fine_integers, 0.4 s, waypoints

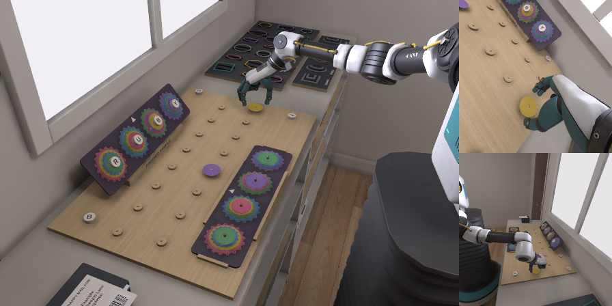R 431 -637 46, 1 1 -100, 98 18 1, 61, tips 15 9 124, 24 85 125, 6 85 125, -10 40 66, -22 39 60. Base. Camera 378 585 756, 9 -79 -61, -99 -13 2
43127,-63703,4595,20144,24076,138,6110,1507,872,12411,2376,8505,12513,614,8459,12541,-1010,4001,6583,-2160,3905,5964,0,0,0

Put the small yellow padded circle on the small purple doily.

43202,-63671,3230,20101,24035,120,6119,1523,832,12414,2376,8474,12516,611,8476,12544,-1015,3992,6578,-2087,3920,5913,-4,-7,-2
